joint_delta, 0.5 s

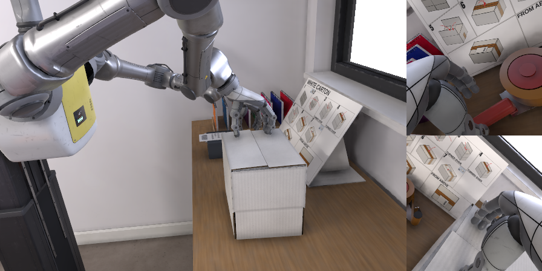R joints 112 40 -117 123 51 -58 120, 599 -3 1027, 1 0 -100, 100 7 1, 73, tips 11 7 134, 25 96 135, 7 95 136, -12 96 131. L joints 40 60 -52 108 38 -72 69, 661 342 893, -8 -2 -100, -97 -23 9, 54, tips 13 -16 134, 25 -86 135, 7 -86 136, -11 -87 132. Torso joints 752. Base. Camera 429 -822 1365, 3 92 -38, 99 -7 -9

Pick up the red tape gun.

R494499498500493502502505t500497499i500500500m500505500r500500500 L472479479467459541508481t502491500i500510500m500512500r500511500 T499 B500500500
